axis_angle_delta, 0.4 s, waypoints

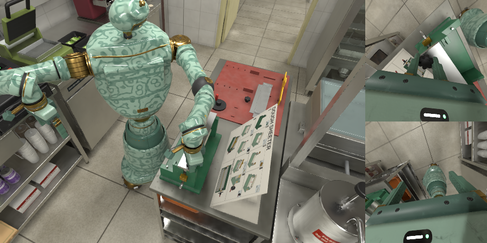R 358 -359 1140, 0 0 -100, -77 -64 0, 110. L 624 91 1055, 0 0 -100, -100 7 0, 32. Base. Camera 1009 -86 1780, -62 23 -75, 33 94 1

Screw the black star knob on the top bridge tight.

right position: 0.1 0.1 0.0; rotation: 0.13 -0.33 0.93 0.5
left position: 0.1 0.4 -0.2; rotation: 0.00 0.00 -1.00 52.2; gripper: 0.0
base: 0.0 0.0 0.0
